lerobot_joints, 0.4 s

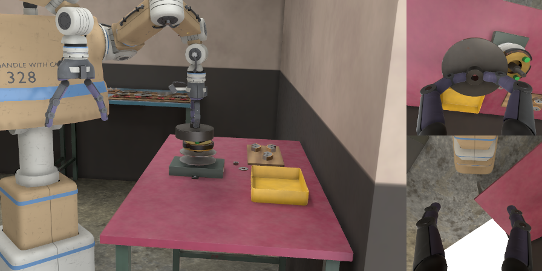R joints 127 -10 -98 98 -70 33 111, 284 7 280, 0 0 -100, 0 100 0, 126, tips 0 -74 146, 0 74 147. L joints 115 -9 100 139 68 11 106, 218 444 193, 0 0 -100, -84 54 1, 25, tips 0 22 130, 0 -19 131. Torso joints 539. Base. Camera 1329 -482 513, -73 64 -23, 65 76 3
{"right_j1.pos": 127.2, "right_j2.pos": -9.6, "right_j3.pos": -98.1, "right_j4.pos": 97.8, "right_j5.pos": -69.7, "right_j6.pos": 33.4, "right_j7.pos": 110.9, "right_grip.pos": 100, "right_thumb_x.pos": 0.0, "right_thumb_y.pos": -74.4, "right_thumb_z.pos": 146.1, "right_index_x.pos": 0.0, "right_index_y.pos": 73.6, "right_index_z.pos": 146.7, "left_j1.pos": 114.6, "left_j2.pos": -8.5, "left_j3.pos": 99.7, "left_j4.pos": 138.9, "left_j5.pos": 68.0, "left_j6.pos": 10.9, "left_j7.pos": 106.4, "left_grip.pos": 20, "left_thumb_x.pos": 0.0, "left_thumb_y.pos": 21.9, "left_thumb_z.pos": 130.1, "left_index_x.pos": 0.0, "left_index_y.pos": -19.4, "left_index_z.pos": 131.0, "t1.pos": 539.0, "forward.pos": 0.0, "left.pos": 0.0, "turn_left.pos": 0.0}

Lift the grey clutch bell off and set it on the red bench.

{"right_j1.pos": 127.1, "right_j2.pos": -9.7, "right_j3.pos": -98.2, "right_j4.pos": 97.9, "right_j5.pos": -69.6, "right_j6.pos": 33.2, "right_j7.pos": 111.0, "right_grip.pos": 100, "right_thumb_x.pos": 0.0, "right_thumb_y.pos": -74.4, "right_thumb_z.pos": 146.1, "right_index_x.pos": 0.0, "right_index_y.pos": 73.6, "right_index_z.pos": 146.8, "left_j1.pos": 100.8, "left_j2.pos": -12.8, "left_j3.pos": 113.5, "left_j4.pos": 131.6, "left_j5.pos": 67.4, "left_j6.pos": -6.6, "left_j7.pos": 121.4, "left_grip.pos": 8, "left_thumb_x.pos": 0.0, "left_thumb_y.pos": 3.0, "left_thumb_z.pos": 118.4, "left_index_x.pos": 0.0, "left_index_y.pos": 10.8, "left_index_z.pos": 109.3, "t1.pos": 540.4, "forward.pos": 0.1, "left.pos": -0.1, "turn_left.pos": 0.0}
